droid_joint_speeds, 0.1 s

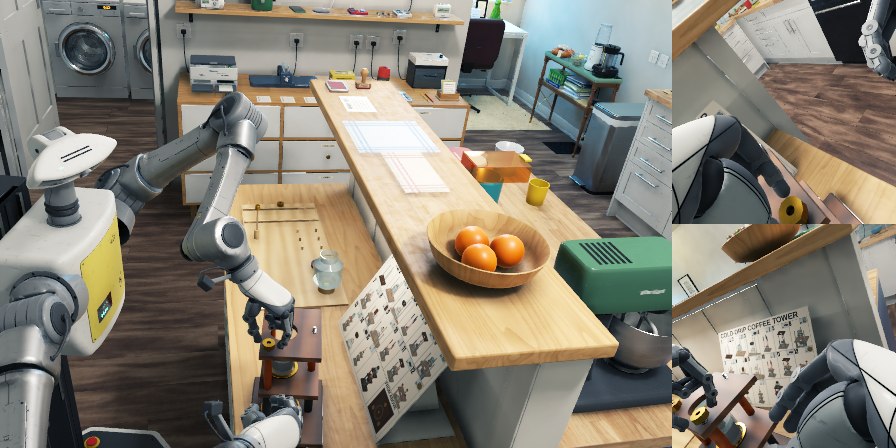R joints 20 69 3 88 -53 78 -169, 524 -361 1090, -29 82 -50, 94 33 0, 19, tips 16 33 134, 25 69 135, 6 68 135, -11 69 131. L joints 128 27 -94 114 82 -65 107, 511 -179 1080, -1 0 -100, -98 22 1, 17, tips 15 -27 134, 16 -74 135, 7 -47 80, -11 -44 71. Torso joints 640. Base. Camera 590 -1080 1888, 3 86 -50, 100 1 8

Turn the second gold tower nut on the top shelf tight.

[0.01, 0.00, -0.01, 0.00, 0.00, 0.00, 0.01, 0.81, 0.000, 0.000, 0.000, 0.000, 0.000, 0.000, 0.000, 0.000, 0.000, 0.000, 0.000, 0.000, 0.26, -0.54, -0.03, -0.63, 0.96, -0.90, 1.31, 0.84, 0.000, 0.000, 0.000, 0.000, 0.000, 0.000, 0.000, 0.000, 0.000, 0.000, 0.000, 0.000, -0.002, 0.000, 0.000, 0.00]
